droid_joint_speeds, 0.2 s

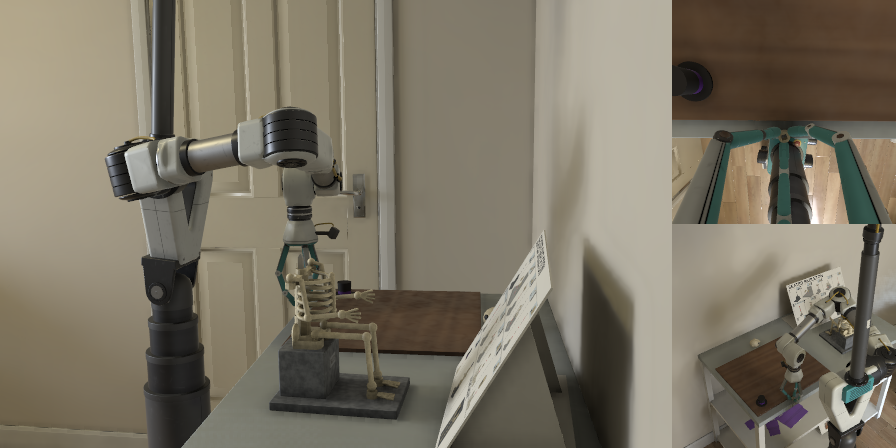R joints 107 14 -109 118 -87 71 35, 323 53 22, 0 0 -100, -40 -91 0, 13, tips 0 -12 199, 11 6 199, -12 7 199. Torso joints 294. Camera 897 -1583 485, -28 95 -16, 96 28 -3

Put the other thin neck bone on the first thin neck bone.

[0.20, 0.39, 0.14, 0.15, 0.25, 0.16, -0.20, 1.00, 0.000, 0.000, 0.000, 0.000, 0.000, 0.000, 0.000, 0.000, 0.000, 0.000]
